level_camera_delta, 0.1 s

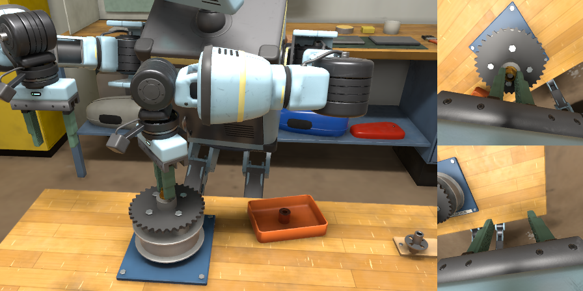R -325 351 641, 0 100 0, -100 0 7, 62. L -101 414 565, 1 100 0, -55 0 84, 18. Base. Camera 1344, 0 49 87, 100 0 0

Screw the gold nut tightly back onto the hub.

R500500500 L499500500501552501482 B500500500
